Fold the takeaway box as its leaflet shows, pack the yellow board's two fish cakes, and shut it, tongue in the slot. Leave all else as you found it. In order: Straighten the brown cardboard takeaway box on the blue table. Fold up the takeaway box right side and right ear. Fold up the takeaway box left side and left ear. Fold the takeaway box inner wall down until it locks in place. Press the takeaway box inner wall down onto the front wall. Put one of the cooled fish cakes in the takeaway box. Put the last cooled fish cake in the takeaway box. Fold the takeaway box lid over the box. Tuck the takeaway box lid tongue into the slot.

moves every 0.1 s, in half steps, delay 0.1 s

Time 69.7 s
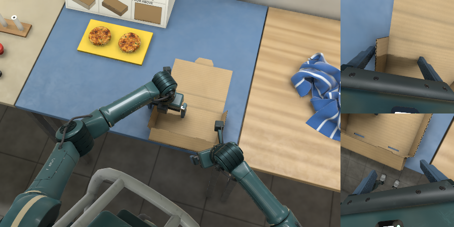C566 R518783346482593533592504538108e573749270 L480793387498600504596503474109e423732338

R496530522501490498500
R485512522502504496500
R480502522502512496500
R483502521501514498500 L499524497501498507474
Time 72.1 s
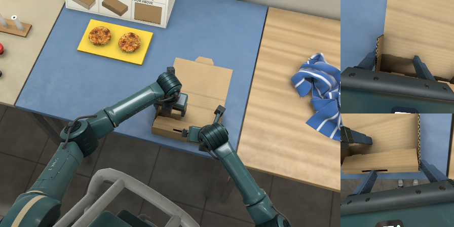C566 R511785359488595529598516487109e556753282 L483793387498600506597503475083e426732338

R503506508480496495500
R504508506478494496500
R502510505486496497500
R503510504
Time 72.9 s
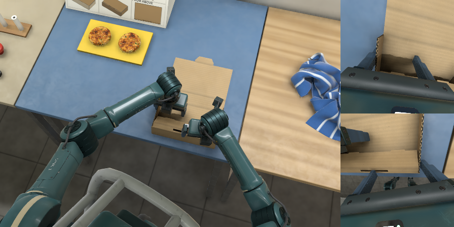C566 R511784360492599515599510491108e555748290 L483793387498600506597503475083e426732338

R505498504496500471500e500464536
R503500504497500474493e497466534
R497504505496500480500
R497508505495500487487e492480521
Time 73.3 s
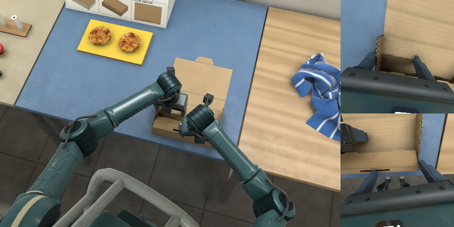C566 R510781360508599513599492493096e554741297 L483793387498600506597503475083e426732338

R493510505495498491500e493482519
R496510505497500492491e493486514
R496516503496502503500
R501520503495502511500
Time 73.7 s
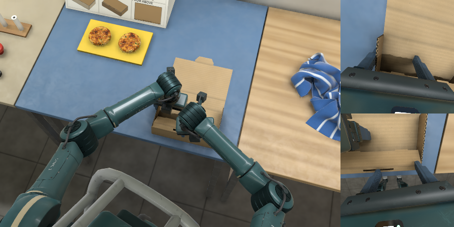C566 R508781360509599511599492494083e554738299 L483793387498600506597503475083e426732338

R502520501496502509500
R501520498496502503500
R500520496496502500500
R500522496496502500500
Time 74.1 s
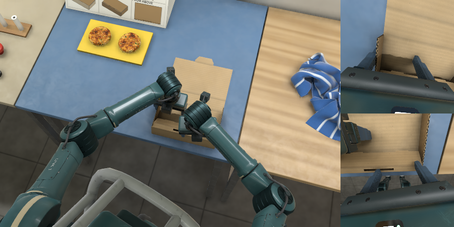C566 R508782360504599510600497493083e554738299 L483793387498600506597503475083e426732338

R499524493495502502500
R500526491493502501500
hold
hold
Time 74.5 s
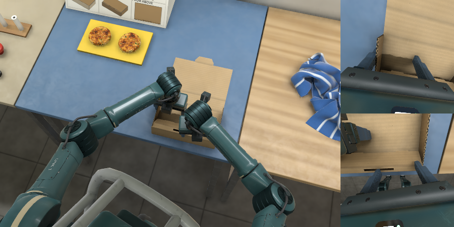C566 R508782360503600509600497493083e554738299 L483793387498600506597503475083e426732338

R498520490
R498514490
R499514488
R500514491
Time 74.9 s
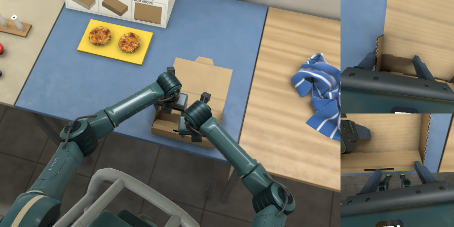C566 R508782359503600508600497492083e554739298 L483793387498600505597503475083e426732338

R500514491
R499516493
R500520496
R500524496
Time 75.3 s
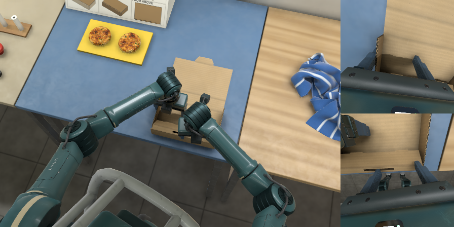C566 R508782358503600508600497492083e554739298 L483793387498600505597503475083e426732338

hold
hold
hold
L494510495498502508508
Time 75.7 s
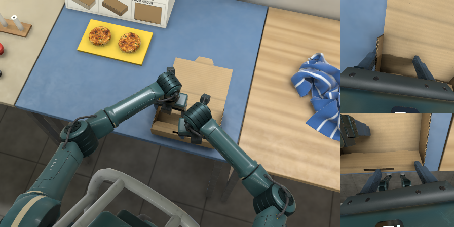C566 R508782358503600508600498492083e555739298 L483793387498600506597503475083e426732338

L488492497
L490462497
L487434505501504503500
L481438506502516496500
